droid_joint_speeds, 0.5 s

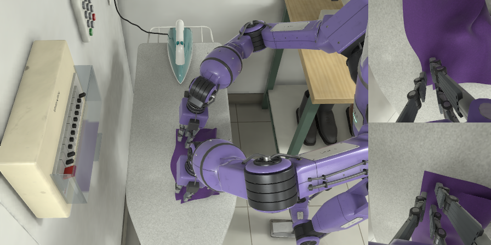R joints 59 47 -46 104 -128 86 148, 568 -110 906, 24 7 -97, -97 2 -24, 14. L joints 113 50 -122 102 -102 39 -7, 576 97 905, 24 -6 -97, -97 -2 -24, 14. Torso joints 506. Camera 568 683 2072, 0 -59 -81, -100 1 -1

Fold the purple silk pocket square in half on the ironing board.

[0.02, 0.00, 0.01, -0.08, 0.03, -0.03, -0.07, 0.89, -0.01, -0.03, 0.02, -0.06, 0.06, 0.01, -0.06, 0.89, 0.000]
